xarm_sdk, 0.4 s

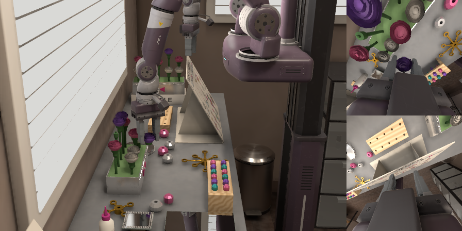R 270 -358 309, 0 0 -100, -26 -97 0, 51. L 394 242 165, 0 1 -100, -88 -47 0, 40. Base. Camera 249 1563 741, 5 -93 -35, -100 -5 0
right.set_servo_cartesian([270.0, -358.3, 309.1, -179.9, 0.2, -15.2])
right.set_gripper_position(459)
left.set_servo_cartesian([393.6, 242.0, 165.4, 180.0, 0.5, -61.9])
left.set_gripper_position(362)
base.move(0.0, 0.0, 0.0)

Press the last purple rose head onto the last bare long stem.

right.set_servo_cartesian([270.6, -358.3, 309.0, -179.9, 0.2, -15.2])
left.set_servo_cartesian([467.7, 234.0, 228.1, 179.7, 0.2, -71.1])
left.set_gripper_position(272)
base.move(0.0, -0.1, 0.0)
